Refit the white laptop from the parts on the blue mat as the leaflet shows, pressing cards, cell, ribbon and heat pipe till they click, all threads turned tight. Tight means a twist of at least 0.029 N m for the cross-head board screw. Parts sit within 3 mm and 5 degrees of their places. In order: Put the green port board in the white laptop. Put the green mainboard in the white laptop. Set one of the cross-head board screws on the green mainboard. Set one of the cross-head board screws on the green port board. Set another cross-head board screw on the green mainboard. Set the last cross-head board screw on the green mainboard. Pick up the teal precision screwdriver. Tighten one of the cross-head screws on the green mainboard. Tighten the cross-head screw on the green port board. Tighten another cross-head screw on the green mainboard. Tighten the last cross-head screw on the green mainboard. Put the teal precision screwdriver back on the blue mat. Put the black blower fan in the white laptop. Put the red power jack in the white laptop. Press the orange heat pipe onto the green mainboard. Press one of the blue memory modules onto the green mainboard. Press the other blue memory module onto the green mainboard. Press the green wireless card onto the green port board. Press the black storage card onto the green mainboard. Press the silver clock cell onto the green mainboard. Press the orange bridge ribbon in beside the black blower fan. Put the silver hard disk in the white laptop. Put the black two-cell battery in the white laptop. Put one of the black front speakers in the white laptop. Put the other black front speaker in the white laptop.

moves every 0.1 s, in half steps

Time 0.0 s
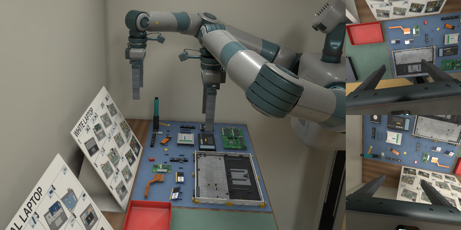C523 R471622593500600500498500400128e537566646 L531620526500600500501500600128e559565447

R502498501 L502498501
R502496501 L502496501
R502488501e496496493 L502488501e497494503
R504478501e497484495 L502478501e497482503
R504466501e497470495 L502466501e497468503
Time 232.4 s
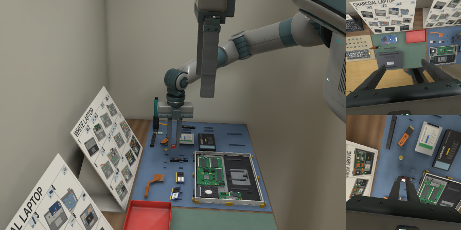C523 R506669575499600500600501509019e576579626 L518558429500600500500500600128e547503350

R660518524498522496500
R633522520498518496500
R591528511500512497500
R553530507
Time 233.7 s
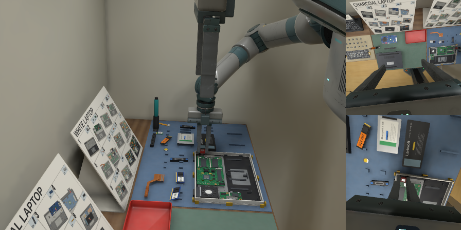C523 R535677581500600500600500495019e591574634 L517558429500600500500500600128e547503350

R501512498
R501512498
R501510498
R503510497
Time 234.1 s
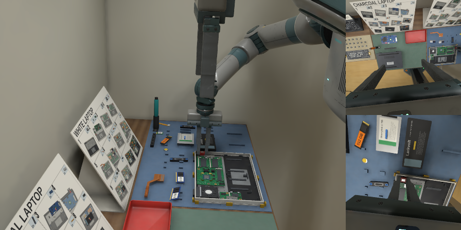C523 R535679581500600500600500495019e591575633 L517558429500600500500500600128e547503350

R504508498
R504506498
hold
R501502498
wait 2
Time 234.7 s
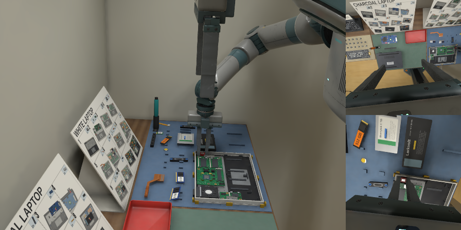C523 R535680580500600500600500495019e591576633 L518558429500600500500500600128e547503350

R501498498
hold
hold
hold
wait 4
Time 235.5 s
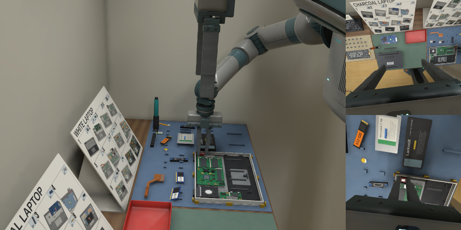C523 R535680580500600500600500495019e591576633 L517558429500600500500500600128e547503350

R503498500500500500510
R503498500500500500505
hold
hold
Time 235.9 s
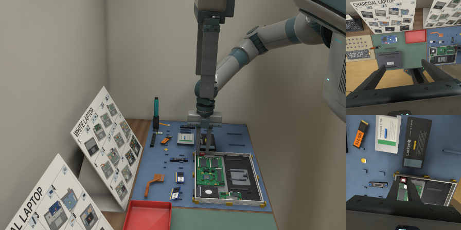C523 R535680581500600500600500495024e591576633 L517558429500600500500500600128e547503350

hold
R501486498
R500470497
R480454477
R452446451
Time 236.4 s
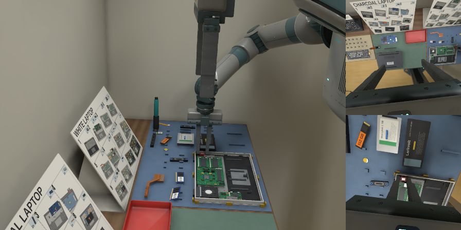C523 R535678580500600500600500495024e591575633 L517558429500600500500500600128e547503350

R420450420
R398462397502500501510
R387478386
R380490381
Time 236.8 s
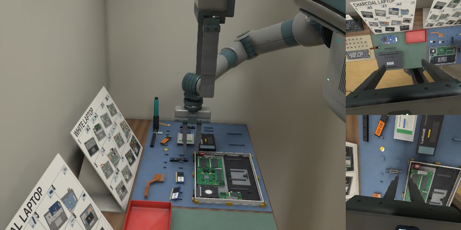C523 R520670566500600500600500495034e577581625 L517558429500600500500500600128e547503350

R382500382
R387508386
R399514399499500502500
R415516414
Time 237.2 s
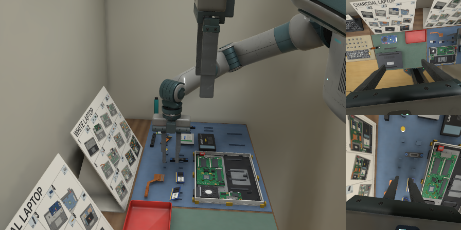C523 R504671550501600500600499495034e559589609 L517558429500600500500500600128e547503350

R439518438
R463520463
R484516482
hold
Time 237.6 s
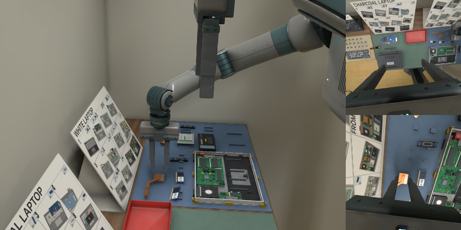C523 R494675540500600500600500495034e552593600 L517558428500600500500500600128e547503350

hold
hold
hold
R503510500500500500481
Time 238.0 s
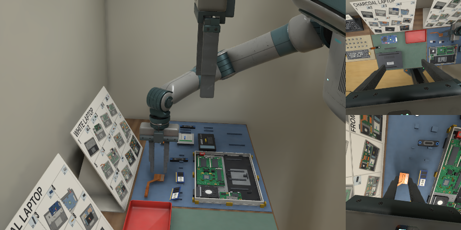C523 R493675539500600500600500495034e552593600 L517558428500600500500500600128e547503350

R503518500e495502493
R503524500
R502524501
R502520501
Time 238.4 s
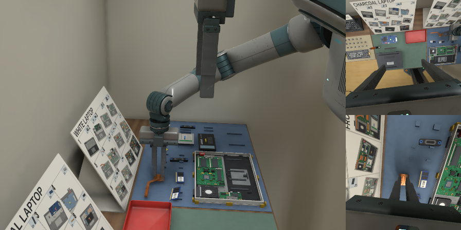C523 R493679539500600500600500495015e552593599 L517558428500600500500500600128e547503350

R503514500
R501508498
hold
hold
hold
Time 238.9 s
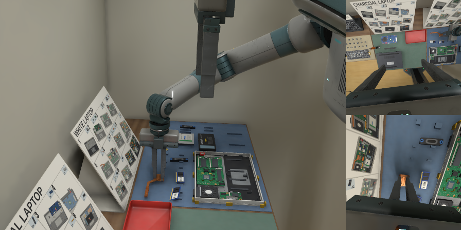C523 R493681539500600500600500495015e552594598 L517558428500600500500500600128e547503350

R502498501502500501485
hold
hold
hold
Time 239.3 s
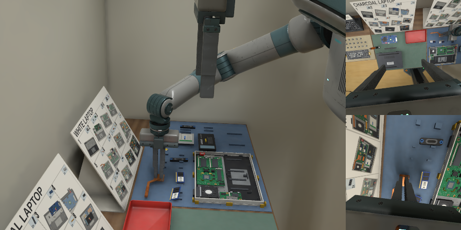C523 R493681539500600500600500495008e552594598 L517558428500600500500500600128e547503350

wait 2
R503482500
R508464499
R537444499
R575438499
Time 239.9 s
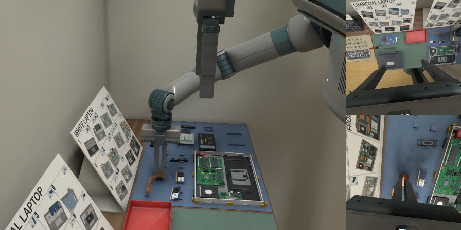C523 R496675539499600501600501495008e552593600 L517558428500600500500500600128e547503350

R618448500
R646468500
R659490500
R656506500
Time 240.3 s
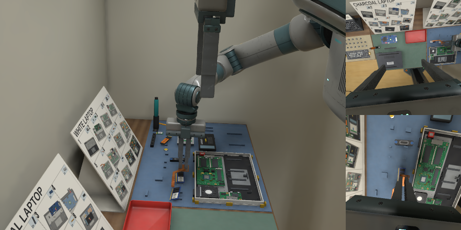C523 R518671540498600501600502495008e562591610 L518558428500600500500500600128e547503350

R636518499
R611524499
R572528499
R542526498
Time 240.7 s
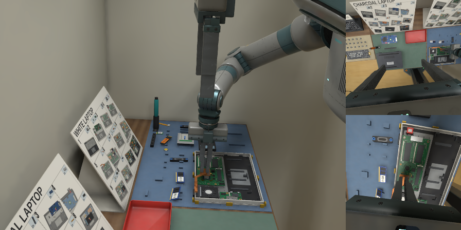C523 R534675540499600501600501495008e571594615 L518558428500600500500500600128e547503350

R518518499
hold
hold
R503500500
hold
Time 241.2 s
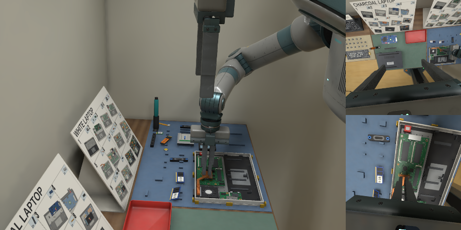C523 R536677540500600500600500495008e572595615 L517558428500600500500500600128e547503350

hold
R500504500
R500508500
R500510500
R501508498
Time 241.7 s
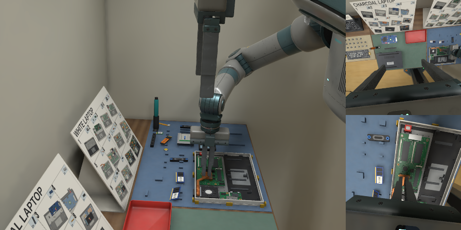C523 R536678540500600500600500495008e572595615 L517558428500600500500500600128e547503350

R503510500
R503512500
R503514500
R503516500
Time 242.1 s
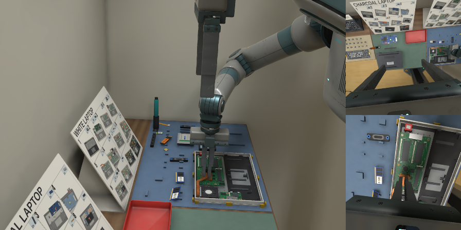C523 R535678540499600500600501495008e572595615 L518558428500600500500500600128e547503350

R503518500
R503520500
hold
hold
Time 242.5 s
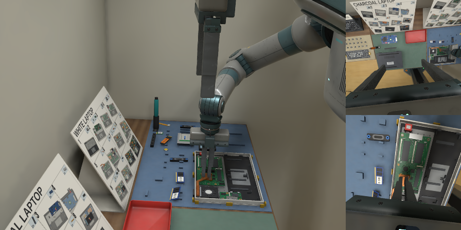C523 R535679540499600501600501495008e572596614 L518558428500600500500500600128e547503350

hold
R503508500
R503500500500502497510
R503498500498502499506
R503498500500500500500
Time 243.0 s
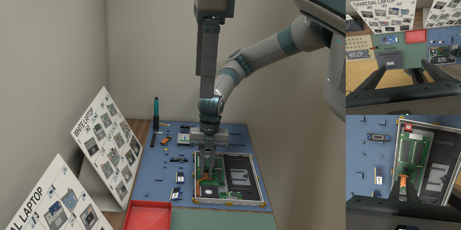C523 R536679540501600500600499495014e572596614 L517558428500600500500500600128e547503350

hold
R503494500
R501478498500500500500
R493460499
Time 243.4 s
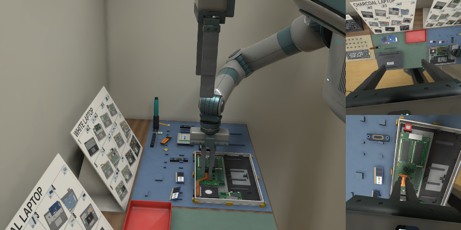C523 R536678540500600500600500495014e572595615 L518558428500600500500500600128e547503350

R450456501500498500500
R406466502500496500500e447476480
R382484500500494500500
R386500501500494500520
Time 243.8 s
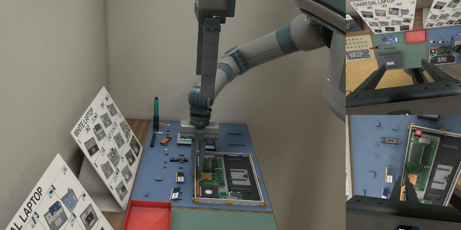C523 R527673540500600500600500496014e566592612 L518558429500600500500500600128e547503350

R418512500500494500500
R450518501
R479516501
hold
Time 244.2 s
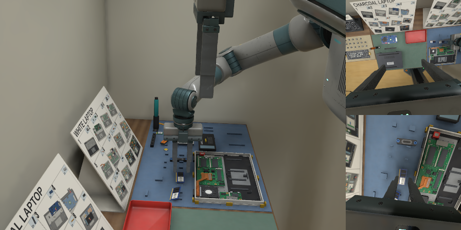C523 R513675540501600500600499499034e561592608 L517558428500600500500500600128e547503350

hold
hold
hold
hold
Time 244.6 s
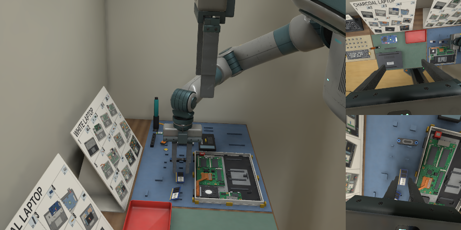C523 R513676540500600500600500499034e561593608 L517558428500600500500500600128e547503350

R502508501500500500491
R502518501
R502524501
R500524500
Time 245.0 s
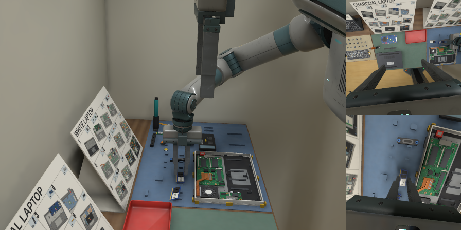C523 R513678540501600500600499499025e561594608 L518558428500600500500500600128e547503350

R500520500499500502500
R501514498
hold
R502504501
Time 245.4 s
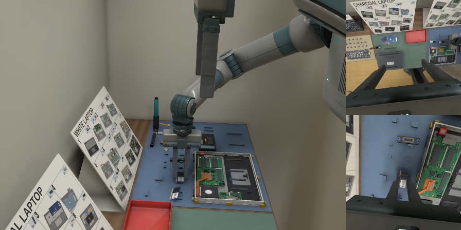C523 R513681540500600500600500499025e562595607 L517558428500600500500500600128e547503350

hold
hold
R502500501500500500491
hold
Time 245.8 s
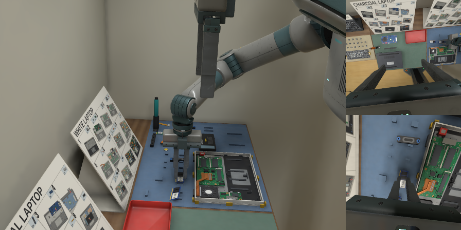C523 R513681540500600500600500500020e562595607 L518558428500600500500500600128e547503350

hold
hold
R503500500502500501495
hold
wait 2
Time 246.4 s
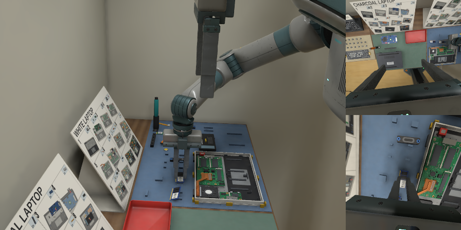C523 R513681540500600500600500499019e562595607 L517558428500600500500500600128e547503350

R503480500
R506460505
R530442529500502500500
R561438562500504500500
